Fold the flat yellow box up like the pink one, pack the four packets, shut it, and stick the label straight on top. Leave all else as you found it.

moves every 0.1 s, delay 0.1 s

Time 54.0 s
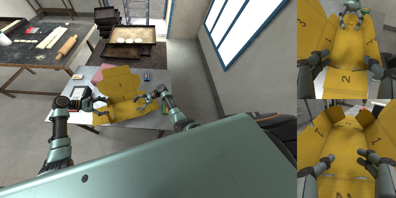C560 R478673338416550477465484592049t500465646i512531646m488531647e549625277 L429653324570566527532505405074t500546645i512455647m488455647e412622233

R556496516494505490500t500499500i500502500m500502500 L559514517503495506500t500495500i500505500m500504500
R548497514495505492500t500492500i500508500m500509500 L542530512502497505500t500498500i500502500m500502500
R539497511496504493500 L523539505501498503500t500492499i500507499m500507499
R524498505498502495500 L506543500t500499500i500501500m500501500
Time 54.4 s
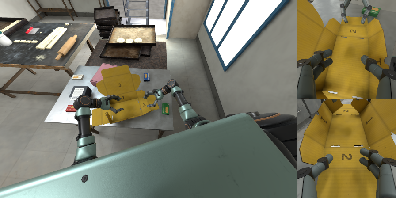C560 R501672344422560479472497596063t500459646i512539646m488539647e561624279 L451659331562571534538511408063t500541645i512461647m488461647e435627235

R509498501 L499543498t500499500
L499535499
Ri500501500 L499524499
L500515499
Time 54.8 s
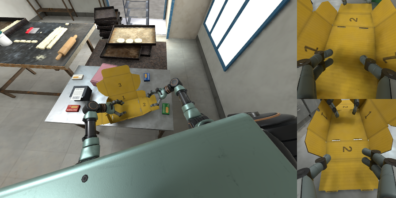C560 R505672346424562479473499596069t500456645i512542646m488543647e566623281 L452674331561571534538511408059t500539645i512462647m488462647e438628234

L500510499
R500499499 L500508499
L500510499t500501501
L500510499t500501501
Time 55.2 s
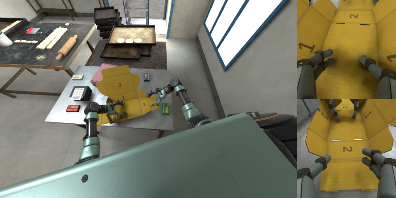C560 R505672346424562479473499596070t500456645i512543646m488543647e565624281 L452678332562571534538511408059t500538645i512462647m488462647e438627236

L499510499
Lt500502501
hold
L500510498
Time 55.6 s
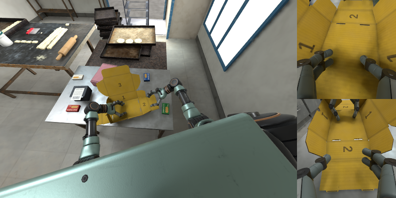C559 R505672346424562479473499596070t500456645i512543646m488543647e565623282 L452678332562570534538510408059t500539645i512462647m488463646e437627237

hold
Lt500501502
R499500501 Lm500498501
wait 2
Lm500498500
Lt500502501
Rt500499500i500502500m500501500
Rt500487500i500513500m500513500 Lm500498500
Rt500466496i500529497m500534496
Rt500453486i500547488m500545489 Lm500497500
